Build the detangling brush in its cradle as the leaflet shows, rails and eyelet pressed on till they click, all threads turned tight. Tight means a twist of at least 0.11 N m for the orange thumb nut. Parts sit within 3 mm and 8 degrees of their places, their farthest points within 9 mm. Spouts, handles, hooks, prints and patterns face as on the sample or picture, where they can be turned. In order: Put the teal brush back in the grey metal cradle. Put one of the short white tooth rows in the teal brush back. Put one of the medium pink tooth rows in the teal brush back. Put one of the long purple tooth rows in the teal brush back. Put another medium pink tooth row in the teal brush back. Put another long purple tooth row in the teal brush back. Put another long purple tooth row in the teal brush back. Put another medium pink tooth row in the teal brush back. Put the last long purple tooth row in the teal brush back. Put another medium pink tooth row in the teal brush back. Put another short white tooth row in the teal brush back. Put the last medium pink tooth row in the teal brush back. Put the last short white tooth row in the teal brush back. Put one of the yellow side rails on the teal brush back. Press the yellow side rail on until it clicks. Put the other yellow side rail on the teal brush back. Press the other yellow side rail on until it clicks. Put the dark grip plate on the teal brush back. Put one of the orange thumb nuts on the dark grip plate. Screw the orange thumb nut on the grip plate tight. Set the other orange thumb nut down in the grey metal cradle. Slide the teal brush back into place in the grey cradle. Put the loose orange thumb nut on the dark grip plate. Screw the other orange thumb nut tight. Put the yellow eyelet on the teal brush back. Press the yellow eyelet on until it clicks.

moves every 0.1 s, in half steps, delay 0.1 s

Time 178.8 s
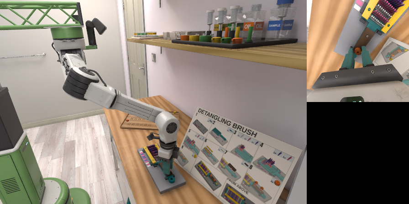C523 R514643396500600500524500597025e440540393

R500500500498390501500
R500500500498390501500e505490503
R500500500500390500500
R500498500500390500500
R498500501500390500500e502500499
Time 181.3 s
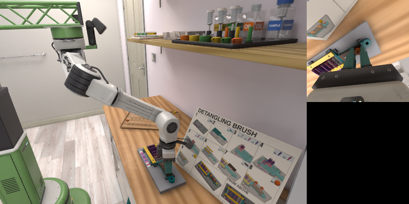C523 R514643396500600500503500400018e442537394

R500500500500544500500
R500500500500588500500e496500499
R500500500500610500500
R500500500500610500500e500500500
R500500500500610500500
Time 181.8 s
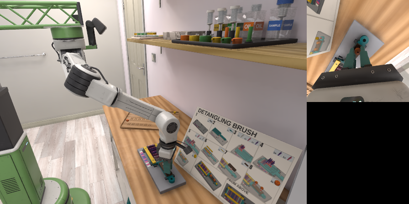C523 R514643396500600500446500416018e441538394

R500500500500610500500e500500500
R500500500500612500500
R500500500500612500500
R500500500500612500500e500500500
R500500500500610500500
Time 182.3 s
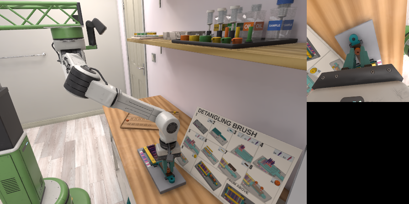C523 R514643396500600500400500500018e441538393

R500500500500610500500
R500500500500612500500e496500499
R500500500500612500500
R500500500500610500500
R500500500500610500500e496502499
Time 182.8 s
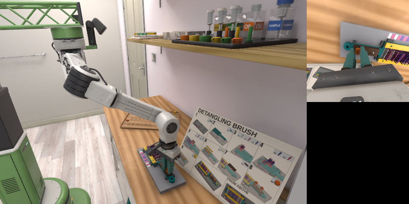C523 R514643396500600500438500578018e441539393

R500500500500610500500
R500500500500612500500e500500500
R500500500500612500500
R500500500500610500500
R500500500500610500500e500502500
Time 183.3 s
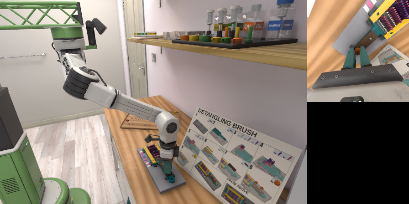C523 R514643396500600500541500591018e440540393

R500500500500612500500
R500500500500612500500
R500500500500610500500e496508499
R499500498500610500500
R499500498500612500500e500504500
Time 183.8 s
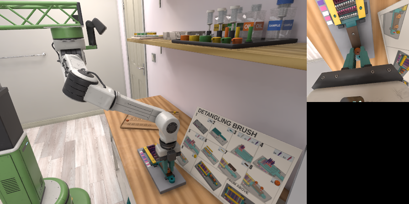C523 R514643397500600500599500515018e439542393

R498500499500612500500
R498500501500610500500e496504499
R500500500500604500510
R500500500500566500507
R500500500500526500500
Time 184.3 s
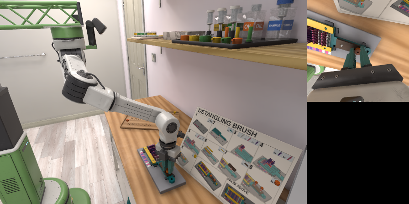C523 R514643396500600500570500428018e438543393

hold
hold
hold
R500498500500492500500
R500498500500456500500e506492500
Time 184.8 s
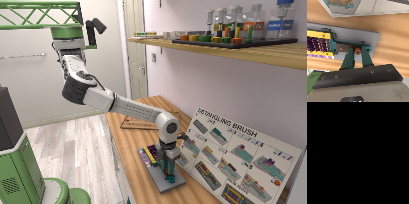C523 R514643396500600500567500425025e438544393

R500498500500416500500
R499500502500396500500e504490501
R498500501500392500500
R500500500500390500500e502490501
R500500500500390500500
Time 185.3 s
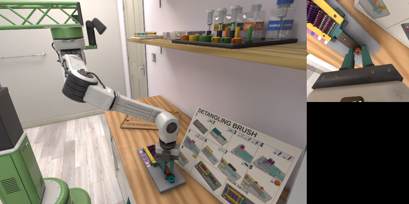C523 R514643396500600500600500494025e439542393

R500498500500390500500
R498500501500390500500e504492501
R500500500500390500500
R500498500500392500500
R500498500500392500500e504496501
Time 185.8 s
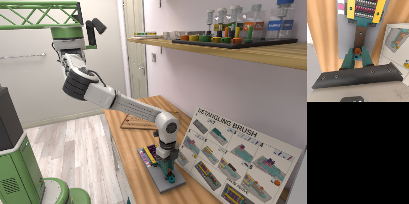C523 R514643396500600500560500580025e440540393

R500498500500390500500
R500500500500390500500e507492502
R500500500500390500500
R500498500498390501500
R500500500498390501500e502496501
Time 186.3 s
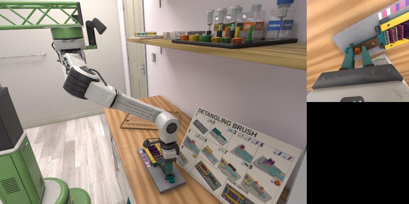C523 R514643396500600500466500594025e440539393

R500500500500390500500
R500498500500390500500e504496501
R498498501500392500500
R500500500500392500500e502496501
R500500500500390500500
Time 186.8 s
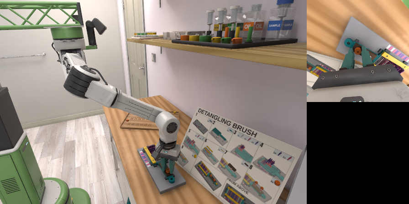C523 R514643396500600500403500524025e441538393

R500500500500390500500e502494501
R498500501500390500500
R500498500500390500500
R500498500500392500500e504498501
R500500500500392500500
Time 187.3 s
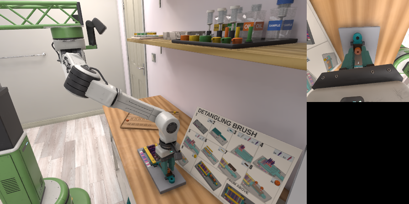C523 R514643396500600500427500432025e441538394

R500500500500390500500
R500500500500396500489e500500500
R500498500500428500500
R500498500500464500500
R499498498500488500500
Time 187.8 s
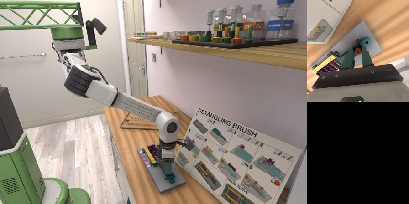C523 R514643396500600500499500400019e441538394

R500500500
hold
R500500500500500500493
R500500500500500500504
hold
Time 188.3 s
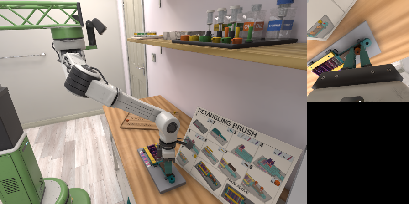C523 R514643396500600500502500400018e441538394

hold
R500500500500544500500e502496501
R500500500500588500500
R500500500500610500500e500502500
R500500500500610500500
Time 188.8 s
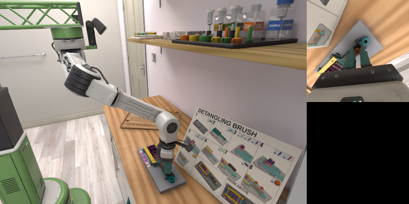C523 R514643396500600500462500407018e442538394

R500500500500610500500e500502500
R500500500500612500500
R500500500500612500500e500500500
R500500500500612500500
R500500500500610500500e500500500
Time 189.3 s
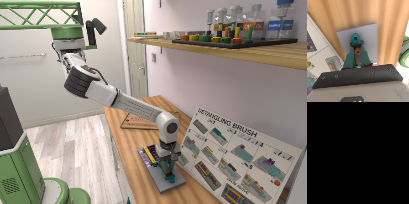C523 R514643396500600500402500482018e441538393

R500500500500610500500
R500500500500610500500e500500500
R500500500500612500500
R500500500500612500500
R498500501500610500500e498504499
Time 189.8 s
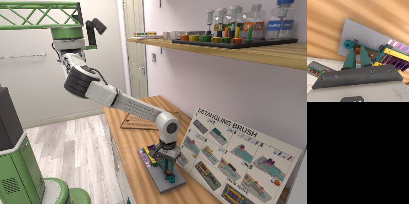C523 R514643396500600500424500565018e441539393

R498500501500610500500
R500500500500610500500e500500500
R500500500500612500500
R500500500500612500500e500502500
R500500500500612500500
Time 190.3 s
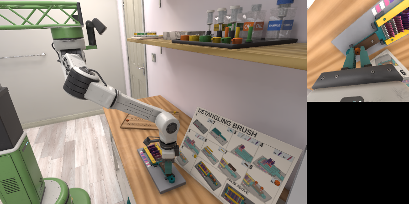C523 R514643396500600500524500597018e440540393

R500500500500610500500e500502500
R500500500500610500500
R500500500500610500500
R500500500500612500500e496508499
R500500500500612500500
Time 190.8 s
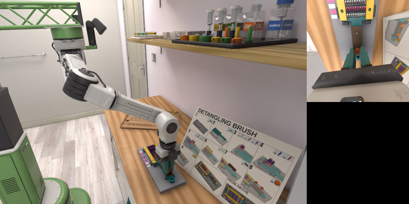C523 R514643396500600500594500533018e439542393

R500500500500610500500e500502500
R500500500500610500500
R500500500500612500500e500504500
R498500501500604500510
R498500501500566500506
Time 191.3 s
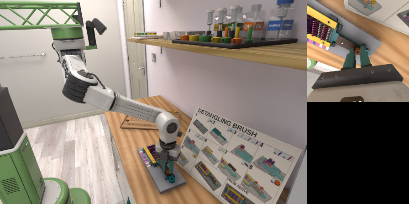C523 R514643396500600500579500439018e439543393

R500500500500526500500
R500500500
hold
hold
R500498500500492500500
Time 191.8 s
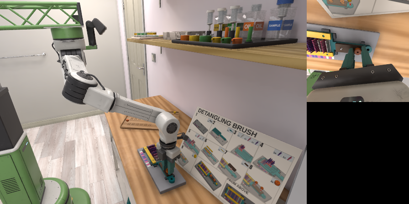C523 R514643396500600500565500424024e438543393

R500498500500458500500
R500498500500418500500e504490501
R500500500500396500500
R500500500500392500500e507488502
R500500500500392500500
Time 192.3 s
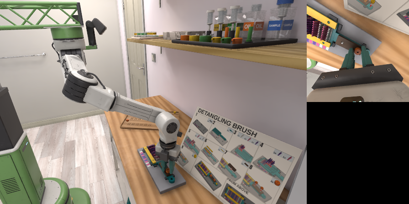C523 R514643396500600500593500464024e439542393

R500498500500392500500
R498500501500392500500e502498499
R500498500500392500500
R500498500500392500500e504494501
R500500500500392500500
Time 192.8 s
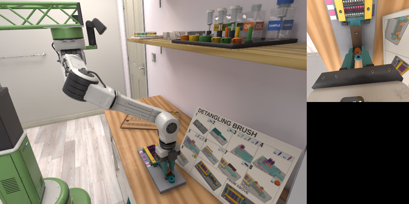C523 R514643396500600500582500557024e439541393

R498500501500392500500e504494501
R500500500500392500500
R500498500500392500500e507492502
R500498500500392500500
R500498500498392501500
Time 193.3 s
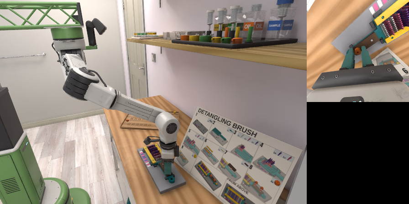C523 R514643396500600500500500600024e440540393

R500500500498392501500e507496502
R500500500500392500500
R500500500500392500500e502492501
R498500501500392500500
R500498500500392500500
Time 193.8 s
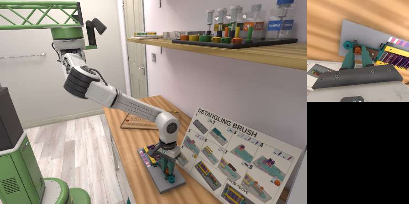C523 R514643396500600500412500548024e441538393

R500500500500392500500e500498500
R500500500500392500500
R500498500500392500500e504498501
R500498500500392500500
R500500500500392500500e502496501
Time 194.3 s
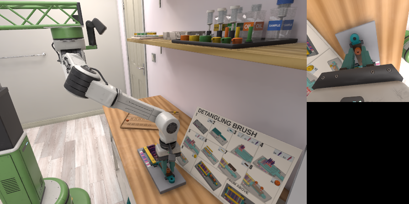C523 R514643396500600500411500454024e441538393

R498500501500392500500
R500498500500392500500e504498501
R500500500500398500490
R500500500500430500500
R498500499500466500500
